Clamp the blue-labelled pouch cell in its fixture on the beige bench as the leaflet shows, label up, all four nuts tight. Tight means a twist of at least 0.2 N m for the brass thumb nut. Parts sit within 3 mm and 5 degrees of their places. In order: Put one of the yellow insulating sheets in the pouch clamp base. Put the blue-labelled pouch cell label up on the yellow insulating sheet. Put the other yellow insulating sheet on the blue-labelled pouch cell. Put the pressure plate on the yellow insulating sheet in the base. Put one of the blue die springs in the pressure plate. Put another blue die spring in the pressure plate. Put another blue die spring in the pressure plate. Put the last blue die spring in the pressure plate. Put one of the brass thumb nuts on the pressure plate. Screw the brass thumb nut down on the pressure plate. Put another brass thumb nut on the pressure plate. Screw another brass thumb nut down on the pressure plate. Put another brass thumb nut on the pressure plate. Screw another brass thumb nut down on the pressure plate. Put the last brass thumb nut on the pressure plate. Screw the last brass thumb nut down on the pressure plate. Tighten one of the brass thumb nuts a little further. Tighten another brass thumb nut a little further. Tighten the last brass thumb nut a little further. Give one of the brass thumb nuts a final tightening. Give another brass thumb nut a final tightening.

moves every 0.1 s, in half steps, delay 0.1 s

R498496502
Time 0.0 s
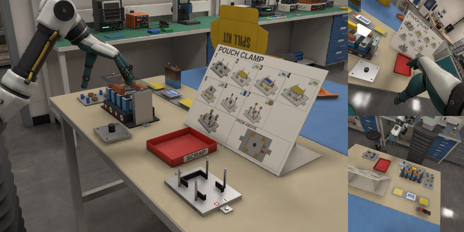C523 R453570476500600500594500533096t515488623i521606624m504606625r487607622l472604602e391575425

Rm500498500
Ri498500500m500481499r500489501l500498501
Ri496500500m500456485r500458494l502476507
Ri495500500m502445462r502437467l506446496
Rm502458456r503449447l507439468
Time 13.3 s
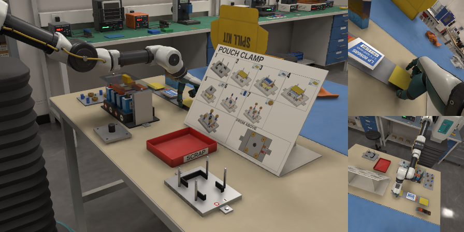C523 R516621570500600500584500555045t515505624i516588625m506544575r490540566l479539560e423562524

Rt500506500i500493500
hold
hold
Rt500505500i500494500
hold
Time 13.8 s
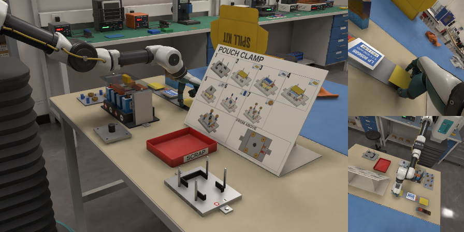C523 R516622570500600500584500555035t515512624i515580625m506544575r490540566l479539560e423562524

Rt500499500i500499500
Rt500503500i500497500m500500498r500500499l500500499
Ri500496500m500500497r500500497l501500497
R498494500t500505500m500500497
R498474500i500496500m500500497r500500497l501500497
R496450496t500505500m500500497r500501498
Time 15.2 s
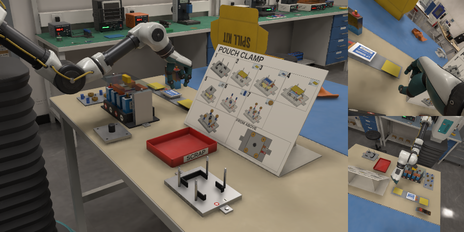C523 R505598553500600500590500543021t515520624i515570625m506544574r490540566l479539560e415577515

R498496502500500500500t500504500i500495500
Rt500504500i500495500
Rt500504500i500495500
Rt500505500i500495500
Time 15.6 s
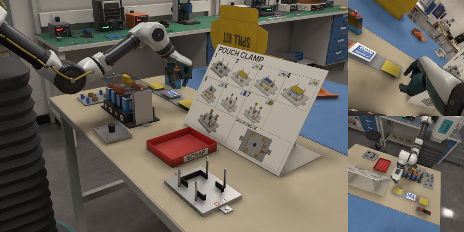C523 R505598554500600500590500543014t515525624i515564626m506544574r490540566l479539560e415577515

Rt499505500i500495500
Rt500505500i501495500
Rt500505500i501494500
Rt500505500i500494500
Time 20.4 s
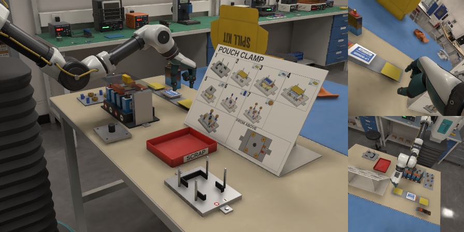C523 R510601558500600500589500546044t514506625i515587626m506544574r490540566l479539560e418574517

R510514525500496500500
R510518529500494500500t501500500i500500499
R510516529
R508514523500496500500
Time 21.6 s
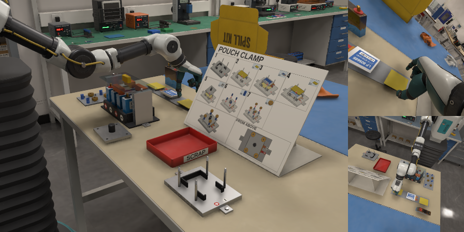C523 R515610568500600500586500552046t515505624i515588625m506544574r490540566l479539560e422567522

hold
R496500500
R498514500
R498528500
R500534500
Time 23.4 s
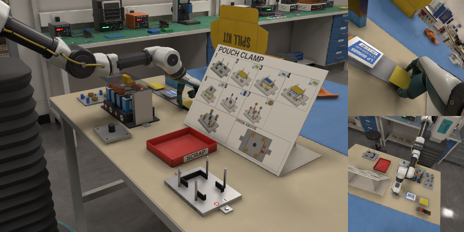C523 R515622568500600500586500552035t515511624i515579625m506544574r490540566l479539560e422567522

Rt500502500i500498500
Rt500503500i500496500m500500497r500500497l500500498
R498492500t500504500i500495500
R498474500m500500497r500500497l501500497
R496450496t500505500m500500497r500500497
R486426479
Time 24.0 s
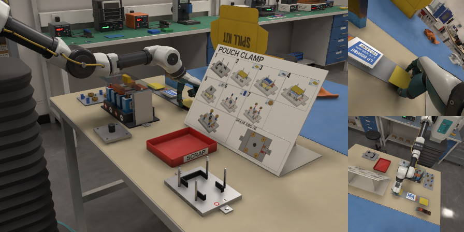C523 R515619568500600500586500552035t515511624i515578625m506544571r490540563l479539557e422567522

R479412458498502502500m500500498r500501498l500501498
R467416434496502504500
R459428417496502506500
R454434407496504506500
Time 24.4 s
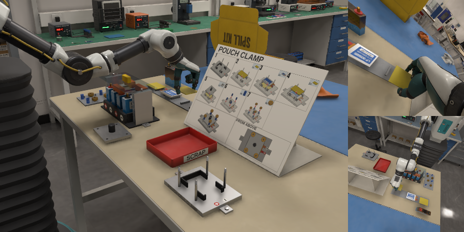C523 R510602557499600499586502551035t515511625i515579625m506544569r490541561l479540555e419575514

R456438407496506504500
R479466409498504500500
R505496407500504498500
R520512404500502498500
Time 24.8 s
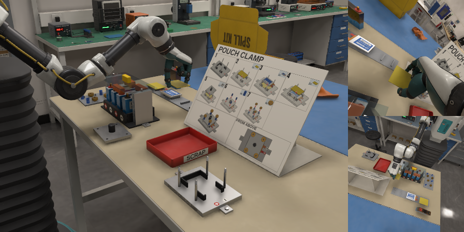C523 R504593538498600498588503548035t515511625i515579625m506544569r490541561l479540555e419581499

R525516408502498498500
R523516412
R521516414502498500500
R521514418502496498500
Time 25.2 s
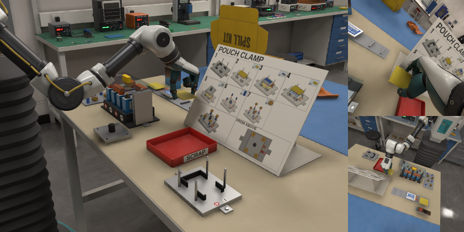C523 R510597518499600499588501548035t515511625i515579625m506544569r490541561l479540555e421580478

R522516420
R522514420500496500500
R520514422
R515510437502498498500
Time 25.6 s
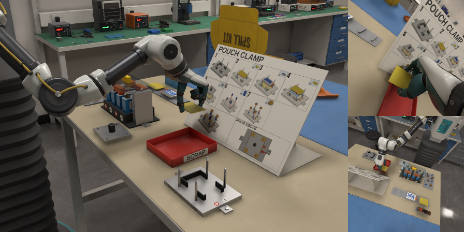C523 R515601500499600499586501551035t515511625i515579625m506544569r490541561l479540555e422575463

R510506455
R504500478
hold
R498496502
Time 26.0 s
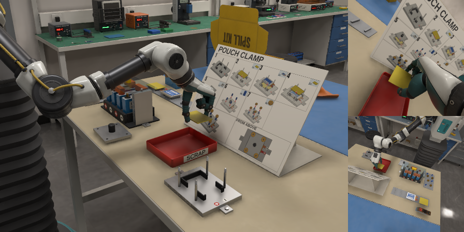C523 R517603492500600500586500551035t515511625i515579625m506544569r490541561l479540555e422573457

hold
hold
B494496500
B485490500
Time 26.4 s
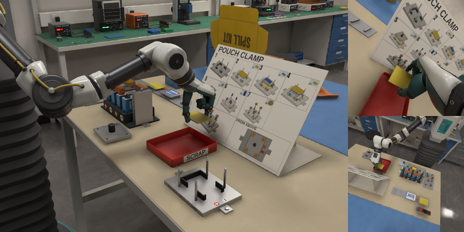C523 R517603492500600500586500551035t515511625i515579625m506544569r490541561l479540555e421573457

B478486499
B477485499
B482488499
B491494500
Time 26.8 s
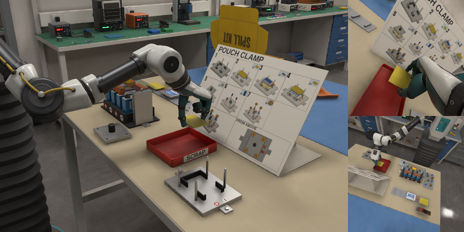C523 R512603481501600500586499551035t515511625i515579625m506544569r490541561l479540555e417573446

hold
hold
hold
hold
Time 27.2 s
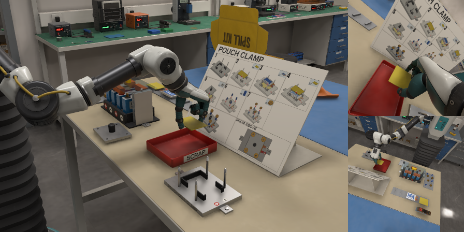C523 R512603482500600500586500551035t515511625i515579625m506544569r490541561l479540555e417573447

hold
hold
hold
hold
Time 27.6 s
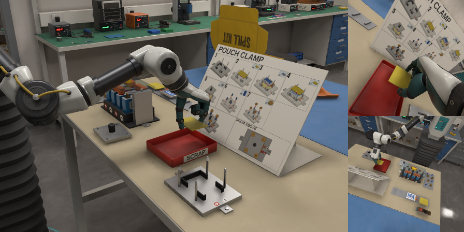C523 R512603480500600500586500551035t515511625i515579625m506544569r490541561l479540555e417573446

hold
hold
R498494474
R502492446500498500500
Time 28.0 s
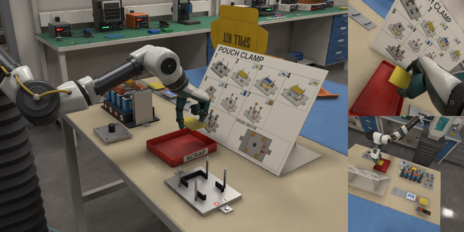C523 R512603481500600500586500551035t515511625i515579625m506544569r490541561l479540555e417572444

R503490411
R505488387500498500500
R506486375500496500500
R506484373
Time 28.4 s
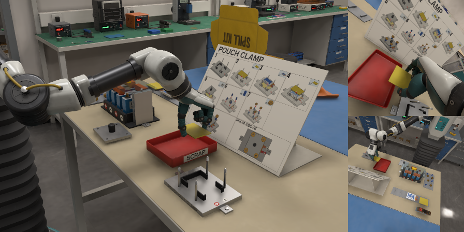C523 R514602460500600500585500553035t515511625i515579625m506544569r490541561l479540555e416561428

R506486375500498500500
R506492379500498500500
R503524407500498500500
R501554440
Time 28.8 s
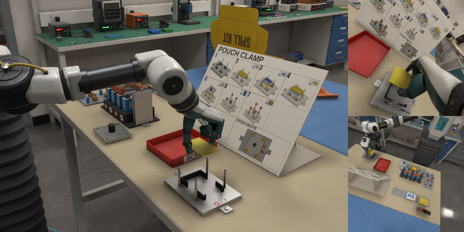C523 R516601433500600500584500554035t515511625i515579625m506544569r490541561l479540555e416551421

R498562476
R498548496
R496524502
hold
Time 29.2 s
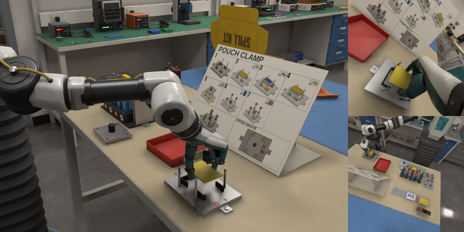C523 R516613428500600500584500555035t515511625i515579625m506544569r490541561l479540555e418555426

R494496502
hold
hold
R494498500
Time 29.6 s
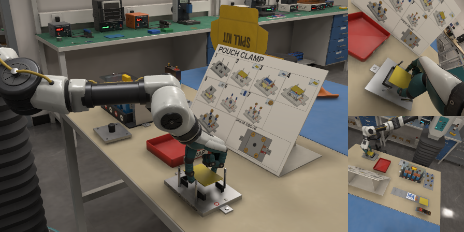C523 R516614428500600500584500555035t515511625i515579625m506544569r490541561l479540555e418555426

R492502501
R492506501
R494506500
R496506500
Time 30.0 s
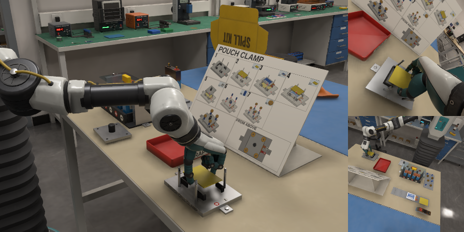C523 R515615428500600500584500555035t515511625i515579625m506544569r490541561l479540555e417556426

R496504502
R496506502
R496506502
R496506502
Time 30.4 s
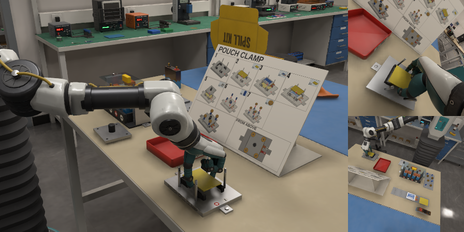C523 R515617428500600500584500555035t515511625i515579625m506544569r490541561l479540555e418557427

R496506502
R496506502
R496504502
R496500500
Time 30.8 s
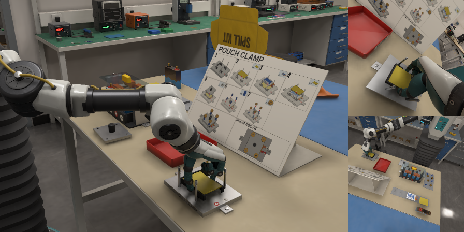C523 R515620428500600500584500555035t515511625i515579625m506544569r490541561l479540555e418558428

hold
hold
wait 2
R494496502
hold
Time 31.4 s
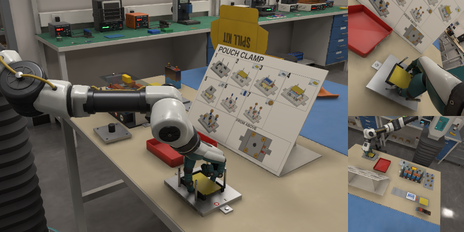C523 R515620428500600500584500555035t515511625i515579625m506544569r490541561l479540555e419558429

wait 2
Rt500502500i500498500
Rt500499500i500499500
Rt500498500i500502500
Rt500496500i500504500
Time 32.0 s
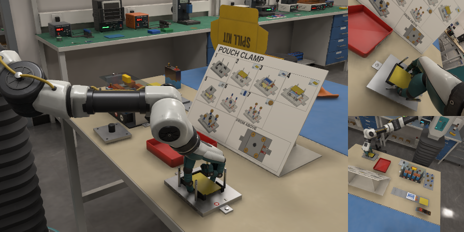C523 R515620428500600500584500555036t515510625i515579625m506544569r490541561l479540555e418558428

Rt500493500i500510500m500500501r500500501l500500501
Rt500496500i500510500m500500503r500500502l500500502
Ri500509500m500500504
Ri500502500m500500504r500500502l500500502
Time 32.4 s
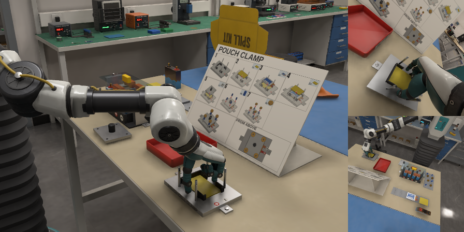C523 R515620428500600500584500555046t515505625i515589625m506544570r490541562l478540556e418558428

Ri500499500r500500502l500500502
Ri500497500r500500502
Rm500500501r500500502
Rl501499501
R496480502r500499501
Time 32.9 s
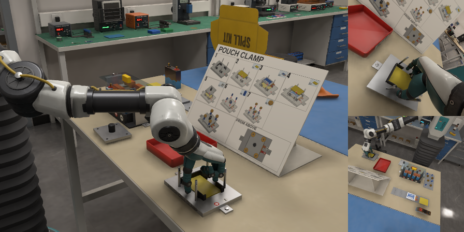C523 R515620428500600500584500555046t515505625i515588626m506544574r490541565l478540559e418558428

R496458502
R494426502
R495396506
R493392533
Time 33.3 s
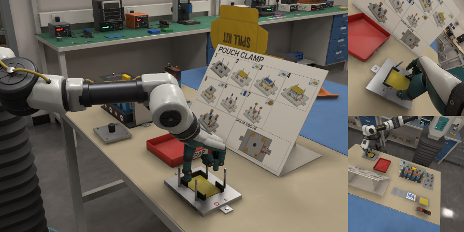C523 R515606429500600500584500555046t515505625i515588626m506544574r490540566l479539559e416551421

R488420575
R485452610
R486474626
R487486632
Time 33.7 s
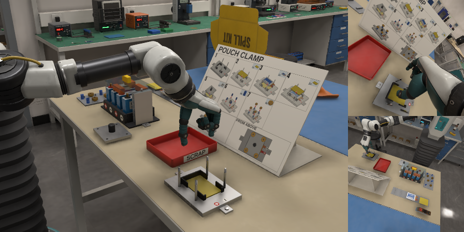C523 R513595449500600500584500555046t515505625i515588626m506544574r490540566l479539559e414552420

R487490632
R487490632
R486488630
R485488632
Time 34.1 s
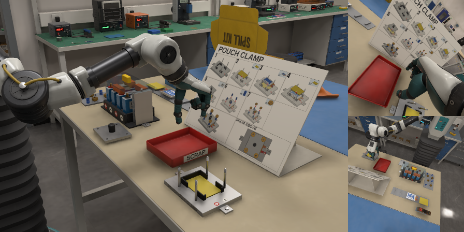C523 R510593477500600500584500554046t515505625i515588626m506544574r490540566l479539559e418567439

R484488630
R486488630
R486488630
R484490628
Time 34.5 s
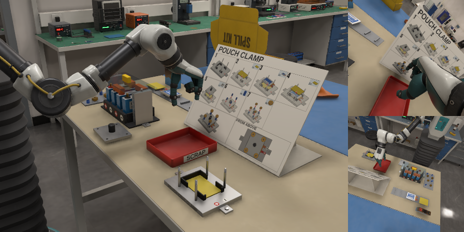C523 R508591505500600500584500554046t515505625i515588626m506544574r490540566l479539559e420576467

R484490630
R486490626
R486494622
R488502597
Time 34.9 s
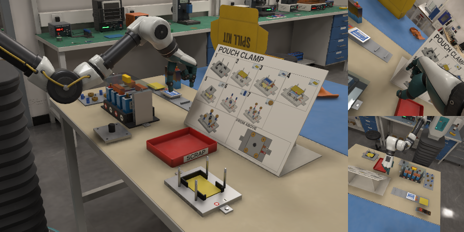C523 R505590532500600500584500554046t515505625i515588626m506544574r490540566l479539559e418575494

R489512565
R495512535
R495506512
hold
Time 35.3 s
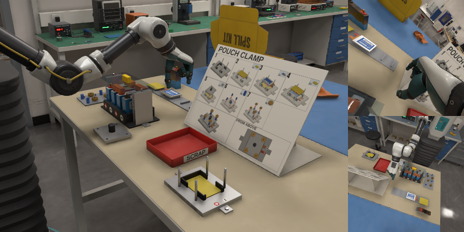C523 R504592541500600500584500555046t515505625i515588626m506544574r490540566l479539559e416574501

hold
hold
R498498500
R500498500
hold
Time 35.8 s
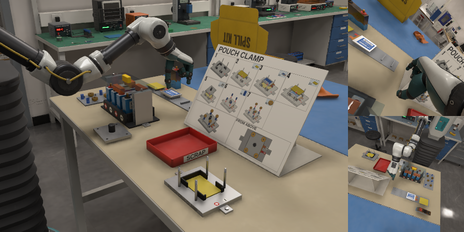C523 R504593541500600500584500555046t515505625i515588626m506544574r490540566l479539559e416574501

hold
hold
B500498505
B501494518
B503489535
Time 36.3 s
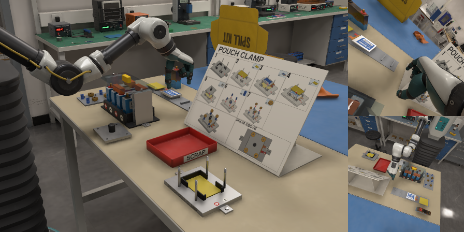C523 R505593542500600500584500555046t515505625i515588626m506544574r490540566l479539559e417574501

B505485550
B506482558
B506481560
B505484552
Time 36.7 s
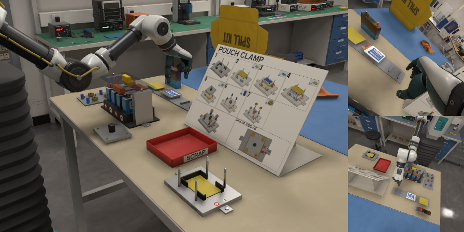C523 R503593564500600500574500568046t515505625i515588626m506544574r490540566l479539559e424573511

B504488539
B502494521
hold
hold
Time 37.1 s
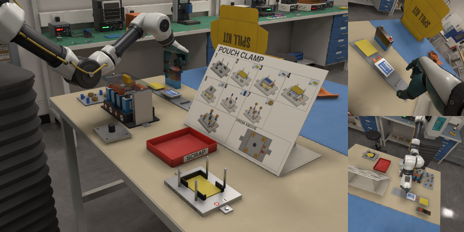C523 R501593578500600500567500575046t515505625i515588626m506544574r490540566l479539559e425574516

hold
hold
hold
hold
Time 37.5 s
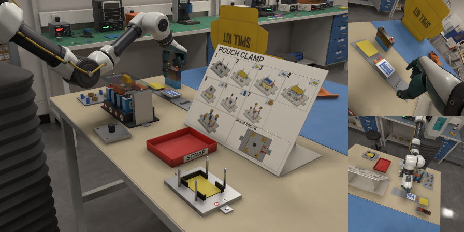C523 R500593578500600500567500575046t515505625i515588626m506544574r490540566l479539559e426574516

hold
hold
R495506514500506500500
R494518531500512500500
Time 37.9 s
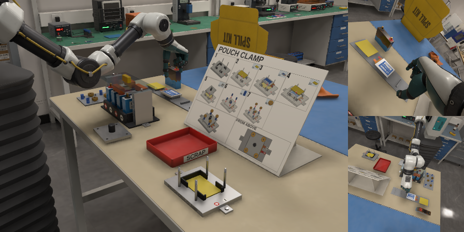C523 R500593578500600500567500574046t515505625i515588626m506544574r490540566l479539559e425573517

R490530551500518500500
R489538565500524498500
R488546569500526498500
R487546561500524498500
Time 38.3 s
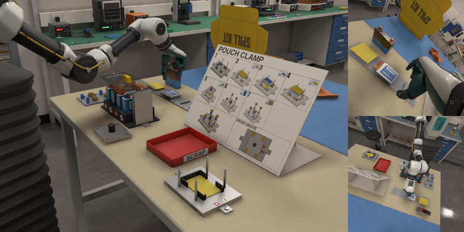C523 R499601589500600500577501563046t515505625i515588626m506544574r490540566l479539559e420569526

R489538541502516498500
R494526523502510498500
R497512508
hold
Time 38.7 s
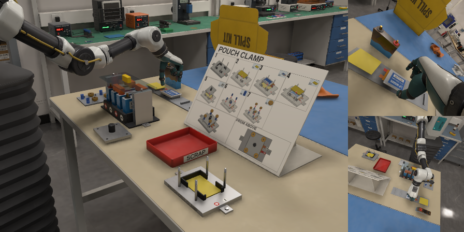C523 R498609597500600500584500555046t515505625i515588626m506544574r490540566l479539559e419566530

hold
R496514500
R496530500
R498538500
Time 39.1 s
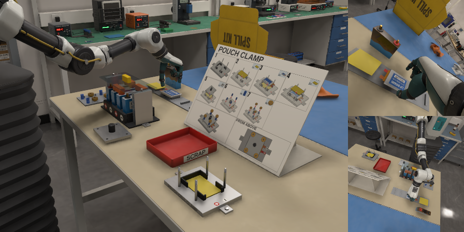C523 R498611597500600500584500555046t515505625i515588626m506544574r490540566l479539559e419567530

R498534500
R498528500
R496522498
R498510498
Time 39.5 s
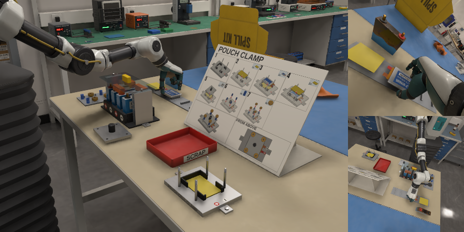C523 R498619598500600500584500555046t515505625i515588626m506544574r490540566l479539559e419567530

hold
R498496500
hold
Rt500504500i500496500
hold
